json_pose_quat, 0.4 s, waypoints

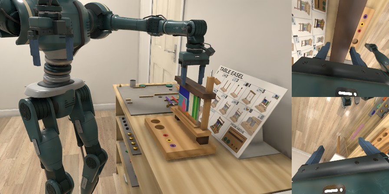R 303 -265 353, 0 0 -100, 0 100 0, 110. L 612 139 244, 2 1 -100, -70 -72 -2, 63. Base. Camera 895 -730 483, -47 82 -33, 86 50 4
{"right": {"position": [0.303, -0.265, 0.353], "rotation": [0.000, 0.000, -1.000, 0.000], "gripper": 0.110}, "left": {"position": [0.612, 0.139, 0.244], "rotation": [0.008, -0.926, 0.377, -0.005], "gripper": 0.063}, "base": [0.000, 0.000, 0.000]}

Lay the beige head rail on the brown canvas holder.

{"right": {"position": [0.302, -0.265, 0.353]}, "left": {"position": [0.613, 0.162, 0.289], "rotation": [0.009, -0.972, 0.234, -0.001]}}
